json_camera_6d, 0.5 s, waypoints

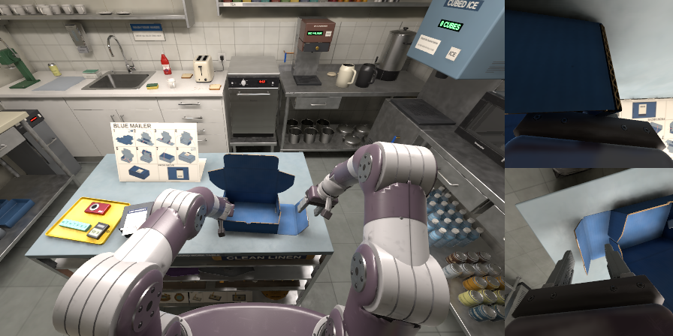R 214 162 765, -26 61 75, -96 -23 -14, 58. L -130 182 886, -10 20 98, -98 -16 -7, 20. Base. Head 0 43. Camera 1652, 0 -73 -69
{"right": {"position": [0.214, 0.162, 0.765], "rotation": [-0.086, 0.754, -0.651, -0.962, -0.232, -0.142], "gripper": 0.058}, "left": {"position": [-0.130, 0.182, 0.886], "rotation": [-0.144, 0.967, -0.212, -0.985, -0.161, -0.066], "gripper": 0.020}, "base": [0.000, 0.000, 0.000], "head": [0.000, 0.758]}

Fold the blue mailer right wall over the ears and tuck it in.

{"right": {"position": [0.259, 0.163, 0.763], "rotation": [-0.083, 0.761, -0.644, -0.988, -0.149, -0.048], "gripper": 0.058}, "left": {"position": [-0.132, 0.187, 0.892], "rotation": [-0.178, 0.965, -0.191, -0.972, -0.202, -0.116], "gripper": 0.012}, "base": [0.000, 0.000, 0.000], "head": [0.000, 0.758]}
